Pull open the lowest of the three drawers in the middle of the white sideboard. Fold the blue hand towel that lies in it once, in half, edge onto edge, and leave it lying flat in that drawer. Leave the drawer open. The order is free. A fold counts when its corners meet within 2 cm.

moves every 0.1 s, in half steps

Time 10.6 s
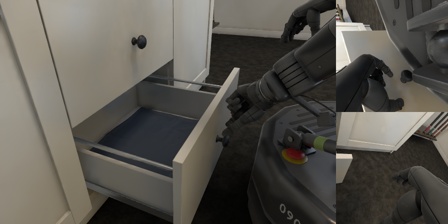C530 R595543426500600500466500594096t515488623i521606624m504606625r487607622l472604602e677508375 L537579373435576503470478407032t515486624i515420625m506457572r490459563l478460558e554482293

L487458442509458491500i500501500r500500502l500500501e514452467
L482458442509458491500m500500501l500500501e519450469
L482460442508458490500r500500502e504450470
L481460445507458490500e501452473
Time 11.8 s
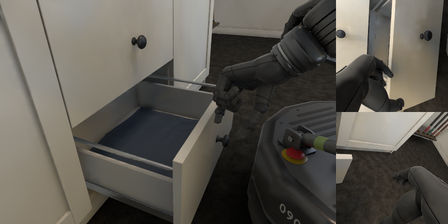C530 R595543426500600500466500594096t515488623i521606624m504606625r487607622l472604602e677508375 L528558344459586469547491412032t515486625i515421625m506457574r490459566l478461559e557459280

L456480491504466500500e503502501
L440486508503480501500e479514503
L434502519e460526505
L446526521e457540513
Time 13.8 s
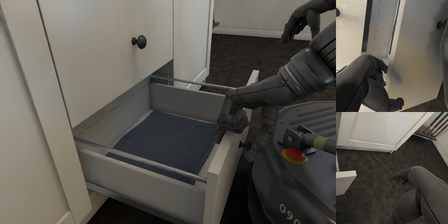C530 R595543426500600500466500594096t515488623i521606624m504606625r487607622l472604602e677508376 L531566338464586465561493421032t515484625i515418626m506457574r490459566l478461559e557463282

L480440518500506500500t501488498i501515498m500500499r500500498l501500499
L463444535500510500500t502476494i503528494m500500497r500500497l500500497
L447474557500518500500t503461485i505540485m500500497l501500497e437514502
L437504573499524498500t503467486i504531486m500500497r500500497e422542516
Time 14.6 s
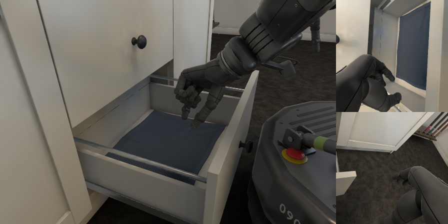C530 R595543426500600500466500594096t515488623i521606624m504606625r487607622l472604602e677508376 L510566361456587476537493407016t515475624i515431625m507457573r490459565l479461558e535472287

L437562577504526498500e428554555
L437560577504526498500e430550558
L437558577504528498500l500500501e433546561
L435556578504528498500e436542567
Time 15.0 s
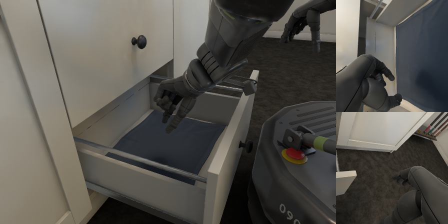C530 R595543426501600500466500594096t515488623i521606624m504606625r487607622l472604602e677509376 L499577374454587484523494403018t515476624i515430625m507457575r490459566l479461559e521482298

L436554580503528501500e444540570
L436556580503528503500e455540574
L438558577503530503500
L438558577506528504500
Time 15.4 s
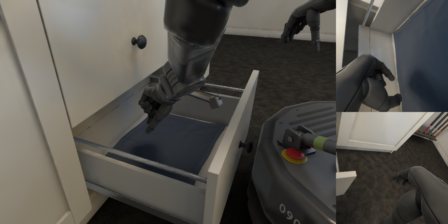C530 R595543426500600500466500594096t515488623i521606624m504606625r487607622l472604602e677508376 L485589392450587496502497400018t514476624i515430625m507457575r490459566l478461560e512490312

L439558578507528506500
L437558579507528506500
L433556579505530506500
L437556575503528507500
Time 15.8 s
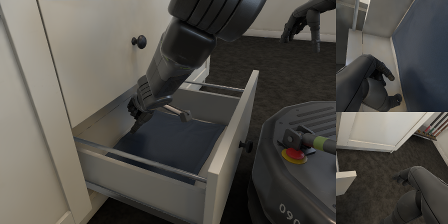C530 R595543426501600500466500594096t515488623i521606624m504606625r487607622l472604602e677508376 L472600408447584509483500401018t514476624i515430625m507457575r490459566l478461560e515501329

L461540553503520503500
hold
L497502503
hold
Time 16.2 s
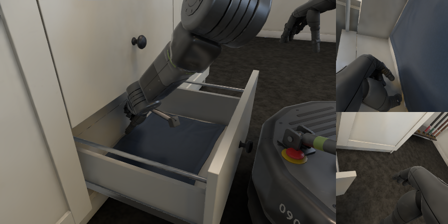C530 R595543426500600500466500594096t515488623i521606624m504606625r487607622l472604602e677508376 L469605413448584514477501403018t514476624i515430625m507457575r490459566l478461560e520507342

hold
L491514500
L486530502
L489534505
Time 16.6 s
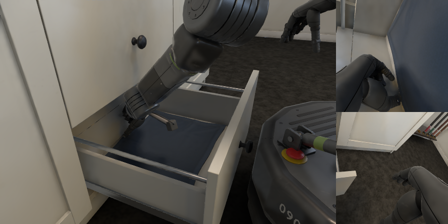C530 R595543426501600500466500594096t515488623i521606624m504606625r487607622l472604602e677508376 L467608413448584514477501403018t514476624i515430625m507457575r490459566l478461560e522509347

L497526503
L501512502
hold
Lt502499500
hold
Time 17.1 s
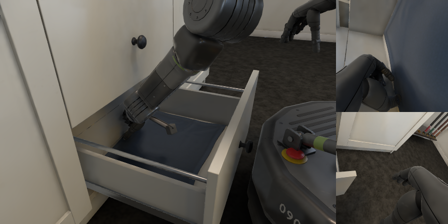C530 R595543426500600500466500594096t515488623i521606624m504606625r487607622l472604602e677508376 L467611414447584514477501403018t513476624i515431625m507457575r490459566l478461560e522510353

L502500499
Lt502495500i500504500
hold
hold
Lt502495500i501504500
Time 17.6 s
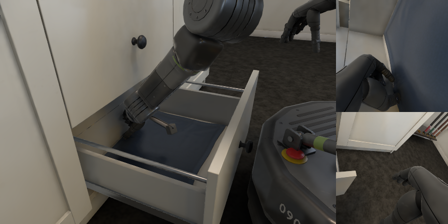C530 R595543426500600500466500594096t515488623i521606624m504606625r487607622l472604602e677508376 L467611414447584514477501403013t513473624i515433625m507457575r490459566l478461560e522510353

Li501504500
Lt502496500i501505500
Lt501496500i500505500
Lt501495500i500505500
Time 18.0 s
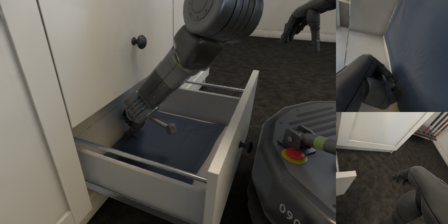C530 R595543426500600500466500594096t515488623i521606624m504606625r487607622l472604602e677508376 L467611414447584514477502403007t513469624i515437626m507457575r490459566l478461560e522510353

Li501506500
Lt502495500i501506500
Lt502495500i501507500
L500502496498500501500t501495500i501508500
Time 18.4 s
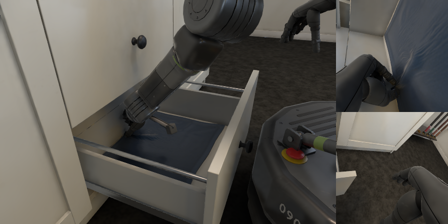C530 R595543426500600500466500594096t515488623i521606624m504606625r487607622l472604602e677508376 L467611414447584514477502403000t514464625i516441627m507457575r490459566l478461560e522510353

Lt501495500i501509499
Lt501494500i502510498
Lt501493500i501505499
Li501505498
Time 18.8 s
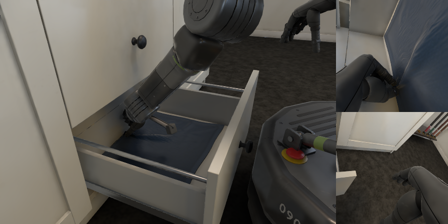C530 R595543426500600500466500594096t515488623i521606624m504606625r487607622l472604602e677508376 L467610414447584514477501403000t513462626i516444627m507457575r490459566l478461560e522510353

Lt502491497i501510497m500500499l500500499
Lt503487495i503515495m500500497r500500497l500500497
Lt503485494i503519494l501500497
Lm500500497r500500497
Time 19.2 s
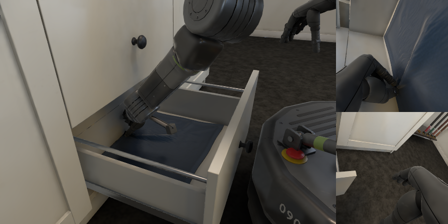C530 R595543426500600500466500594096t515488623i521606624m504606625r487607622l472604602e677508376 L467611414447584514477501403000t513462625i516446626m507457572r490459563l479461557e522510353

Lm500500497r500500497l501499498
Lm500500497l501500498
Lm500500497r500500497l500500498
Lm500500497r500500497l500500498
Lm500500497l500500498
L504500494m500500497r499499498l500499498
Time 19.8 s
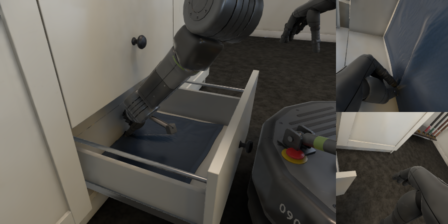C530 R595543426500600500466500594096t515488623i521606624m504606625r487607622l472604602e677508376 L467611414447584514477501403000t513462625i516446626m507457566r491460559l479460553e522510353

L518482485497504499500m500500497r499499498l500499498
L533462476497508499500m500499498
L547444474499510498500r500499499l500499499
L551438477501510497500m500499499
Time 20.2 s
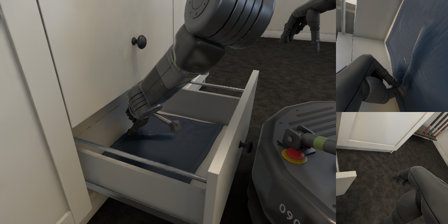C530 R595543426500600500466500594096t515488623i521606624m504606625r487607622l472604602e677508376 L471605411448584515473500404000t513462625i516447626m507456563r490459557l478459552e521507339

L555440475500510496500r500498499
L556444472498512496500
L561448470498512496500
L566452467498512496500
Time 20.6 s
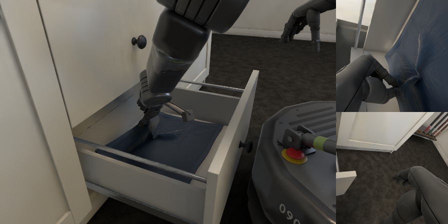C530 R595543426500600500466500594096t515488623i521606624m504606625r487607622l472604602e677508376 L482595406451585518466500406000t513462625i516447626m507455563r490457556l478458551e511497324

L570460466498510490500
L570470466495506485500
L566486467493500475500
L563498469489494466500
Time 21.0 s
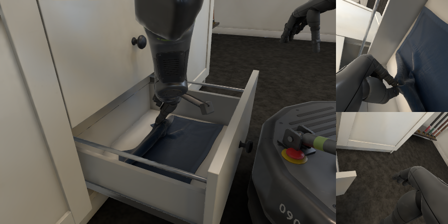C530 R595543426500600500466500594096t515488623i521606624m504606625r487607622l472604602e677508376 L496589400460590517462501407000t513462625i516447626m507455563r490457556l478458551e503487318

L558510469486490460500
L553518471486488460500t503484495
L550528475486490460500
L543536478487490462500
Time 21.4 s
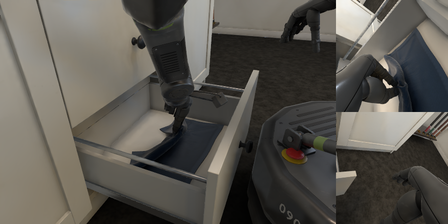C530 R595543426501600500466500594096t515488623i521606624m504606625r487607622l472604602e677508376 L507593394484598507469502405000t513462625i516447626m507455563r490457556l478458551e497485321

L532542483489492466500
L526546486489490467500
L518546492490492469500
L515544493492492473500
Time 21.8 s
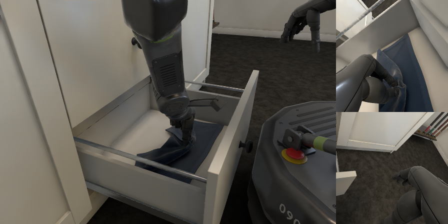C530 R595543426500600500466500594096t515488623i521606624m504606625r487607622l472604602e677508376 L513602391506600500475501403000t513462625i516447626m507455563r490457556l478458551e498489327

L505528498494496483500
hold
hold
hold
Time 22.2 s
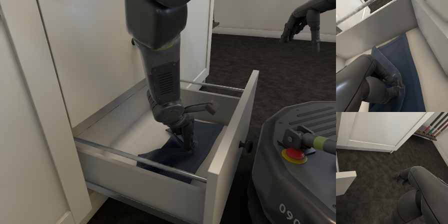C530 R595543426500600500466500594096t515488623i521606624m504606625r487607622l472604602e677508376 L514606390514599497477500403000t513462625i516447626m507455563r490457556l478458551e499492330

hold
Lt503487496i502513496m500500501r500500501
Lt502497498i500502499m500501505r500501502l501501503
Lt502509499i499486501m500499507r500501505l501503505
Lt502512499i498481500m500501509r500502505l500502504
Lt502513499i498478499m500501507
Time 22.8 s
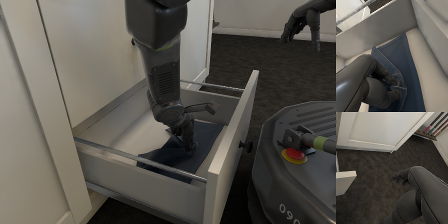C530 R595543426500600500466500594096t515488623i521606624m504606625r487607622l472604602e677508376 L514606390513599497477500403008t515469624i515438628m507456570r490459561l479461555e499492330

Lt500507500i499490498r500500502l500500502
Lt500502500i500499499r500500502
Lr500500502
Lr500500502l501500502
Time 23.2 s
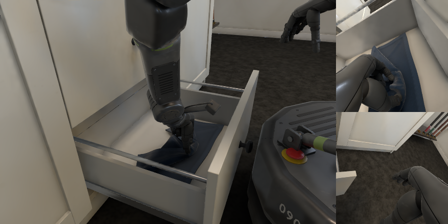C530 R595543426500600500466500594096t515488623i521606624m504606625r487607622l472604602e677508376 L514606390513599497477500403018t515476624i515430626m507457574r490459564l478461558e499492330

Lr500500502
L500488500
L500468500r500501501l500500501
L500452504501500502500r500501501
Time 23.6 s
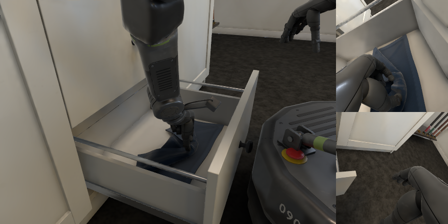C530 R595543426501600500466500594096t515488623i521606624m504606625r487607622l472604602e677508376 L514603390513599497477500403018t515476624i515430626m507457574r490460565l479461559e498490330

L495448513502502505500
L491462537506508513500
L481482564508514523500
L477498585512518532500
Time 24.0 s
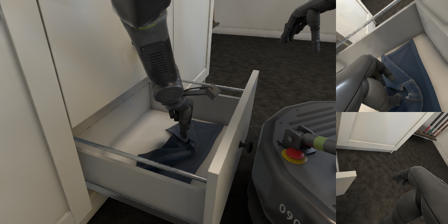C530 R595543426500600500466500594096t515488623i521606624m504606625r487607622l472604602e677508376 L512597399503600501471502404018t515476624i515430626m507457574r490460566l479461560e492485331

L474508593512518536500
L475522590514518535500
L475538584514520535500
L482540561511516528500
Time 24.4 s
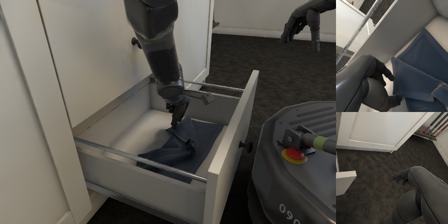C530 R595543426501600500466500594096t515488623i521606624m504606625r487607622l472604602e677508376 L506603416481598510459502409018t515476624i515430626m507457574r490460566l479461560e495492342

L492524535
hold
L502498499501500502500
hold
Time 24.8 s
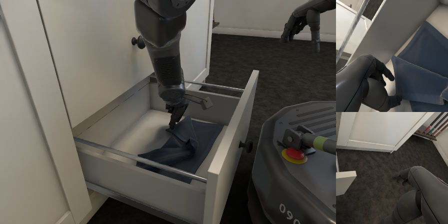C530 R595543426500600500466500594096t515488623i521606624m504606625r487607622l472604602e677508376 L505605418477597512457501410018t515476624i515430626m507457574r490460566l479461560e499496344

hold
L494512505
L488528508
L488534508
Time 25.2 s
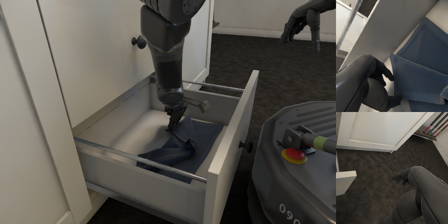C530 R595543426501600500466500594096t515488623i521606624m504606625r487607622l472604602e677508376 L504608419477597512457501410018t515476624i515430626m507457574r490460566l479461560e502499345

L496526502
L499514498
hold
hold
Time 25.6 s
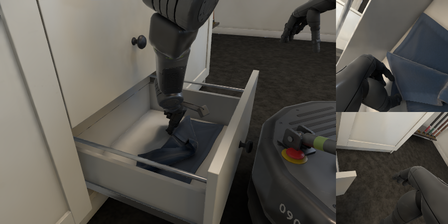C530 R595543426500600500466500594096t515488623i521606624m504606625r487607622l472604602e677508376 L503610419477597513457502410017t515476624i515430625m507457574r490460566l479461560e507502347

hold
Lt500496500i500505500
hold
Lt501496500i501506500
Lt501496500i501507500
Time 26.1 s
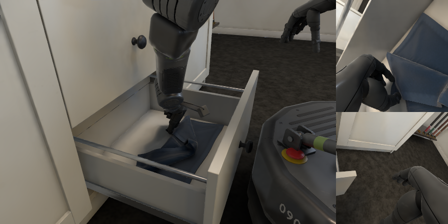C530 R595543426500600500466500594096t515488623i521606624m504606625r487607622l472604602e677508376 L504610420477596513457502410013t514472624i515433626m507457574r490460566l479461560e507502347

hold
Lt501496500i501507499
Li501508499
Lt500497500
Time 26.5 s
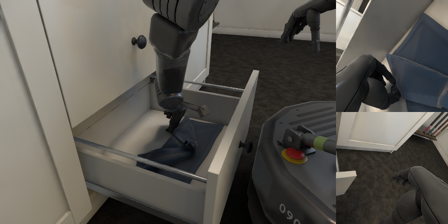C530 R595543426500600500466500594096t515488623i521606624m504606625r487607622l472604602e677508376 L503610420477596513457502410006t515469624i515439626m507457574r490460566l479461560e507502347

Lt500496500i501506500
Lt500496500i501506500
Lt501496500i501506500
Lt500496500i501508499
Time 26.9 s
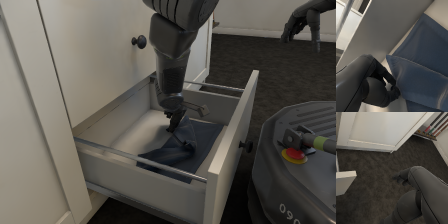C530 R595543426500600500466500594096t515488623i521606624m504606625r487607622l472604602e677508376 L504610420477596513457502410000t515465624i516444627m507457574r490460566l479461560e507502347

Lt500496500i501508498
Lt500495500i501504499
Lt500494499
Li501508498
Lt501490497i502513496m500500497r500499498l500500498
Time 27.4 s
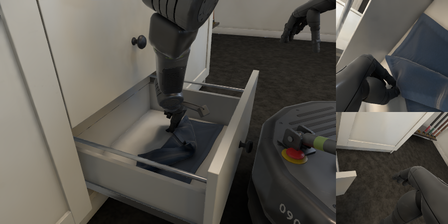C530 R595543426500600500466500594096t515488623i521606624m504606625r487607622l472604602e677508376 L504610420477596513457502410000t515463625i516446626m507457574r490460566l479461560e506502347

Lt501487495i503517494r500500497l501500497
Lm500500497r500500497
Lm500500497r500500497l501499497
Lm500500497r500500497
Lm500500497r500500497l500500498
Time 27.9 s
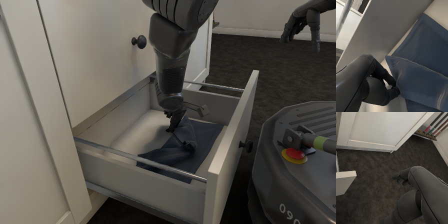C530 R595543426500600500466500594096t515488623i521606624m504606625r487607622l472604602e677508376 L504610420477596513457502410000t515463625i516447626m507457569r490460561l479460555e506502347

Lm500500497r500500497l500500498
L501500497m500500497l500500498
L508482498500504496500m500500497r500499497l500499498
L522464499501508493500m500500497l500499498
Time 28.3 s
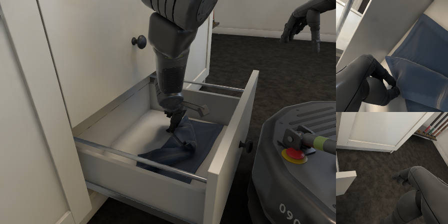C530 R595543426500600500466500594096t515488623i521606624m504606625r487607622l472604602e677508376 L504610419478597513457502410000t515463625i516447626m507457566r490460558l479460553e505501346

L536452501502512490500m500499498
L549454502502512490500t501486496r499499499l500499499
L557464505503514488500m500499499
L562478505503514488500r499499499
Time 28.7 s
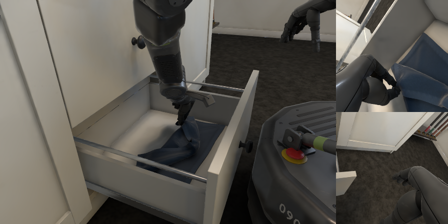C530 R595543426500600500466500594096t515488623i521606624m504606625r487607622l472604602e677508376 L512602420485598516450506414000t515463625i516446626m507456563r490458556l478459551e498496345

L564496506503514488500r500498499e521516497
L562510505504512489500e537528499
L557520505504512489500e547534501
L547522503503510492500e543530507
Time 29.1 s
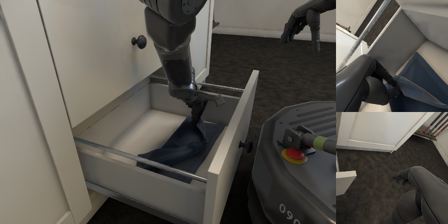C530 R595543426500600500466500594096t515488623i521606624m504606625r487607622l472604602e677508376 L524603421494598519443512418000t515463625i516446626m507455563r490457556l478458551e503499345

L529516502502506495500
hold
hold
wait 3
Lt500493497i501509497m500500502r500501502l500501501
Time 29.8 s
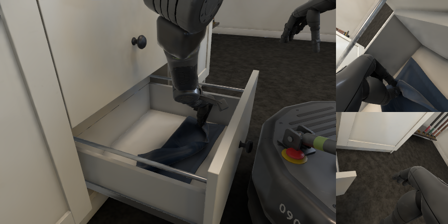C530 R595543426500600500466500594096t515488623i521606624m504606625r487607622l472604602e677508376 L528605422497598520442514420000t515463625i516446626m507455563r490457556l478458551e507502345

Lt500505499i500495499m500501507r500501503l500501503
Lt500512499i499483500m500501507r500502508l501503506
Lt500514500i499484499m499500506r500501505l501502507
hold
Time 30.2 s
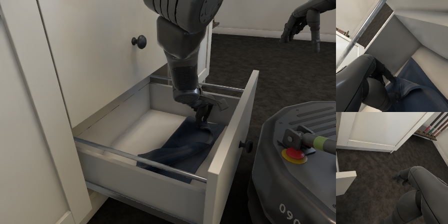C530 R595543426500600500466500594096t515488623i521606624m504606625r487607622l472604602e677508376 L528605422497598520442514420013t515472624i516433626m506456570r490459562l479461557e507502345

Lt500504500i500497499m500500502r500500502
Lm500500502
Lt500499500i500501500m500500502r500500502
Li500499500r500501502
L500496500t500494499i500504499r500501501
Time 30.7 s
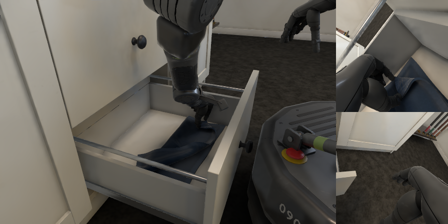C530 R595543426500600500466500594096t515488623i521606624m504606625r487607622l472604602e677508376 L528605422497598520442514420018t515476624i516430625m506456573r490459565l479461559e507502345

L500480500t501490498i501508498m500500497r500500497l501500498
L500462500t501490498i501510498r500500497
L493448494t500493499m500500497r500500497l501500497
L484450483498498501500t499508502i499494502m500500502r500500502l500500502
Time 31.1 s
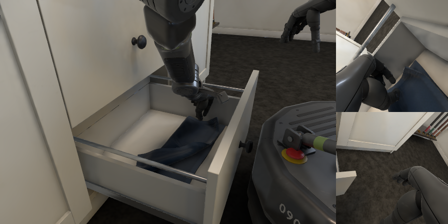C530 R595543426500600500466500594096t515488623i521606624m504606625r487607622l472604602e677508376 L527599421497598520442514420003t516465622i517439623m506456570r490460562l479461557e501498344

L461468463496496502500m500500502r500500502l500500502
L442486445495494502500m500500502
L427500432495492504500m500500502r500500502l500500501
L423502432495490504500
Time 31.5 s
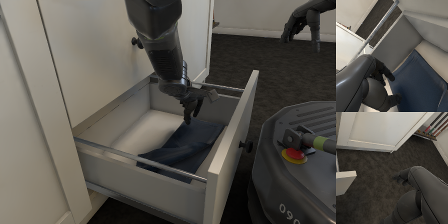C530 R595543426500600500466500594096t515488623i521606624m504606625r487607622l472604602e677508376 L516596411494598517445511417016t515475624i516431625m506456573r490460566l479461559e496492337

L422504430495490504500t500501500
L422504430495490504500
L424506431495492504500
L424506429495490504500
